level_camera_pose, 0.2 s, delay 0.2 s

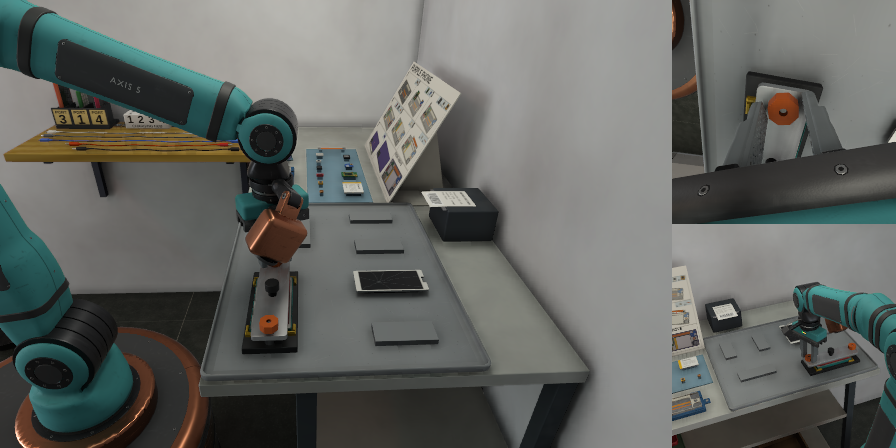R -95 415 622, 0 100 0, 89 0 46, 34. Camera 473, 1 49 87, 100 -3 0
R476604406500600500589500546034

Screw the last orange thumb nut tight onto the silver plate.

R476604406500600500516500599034
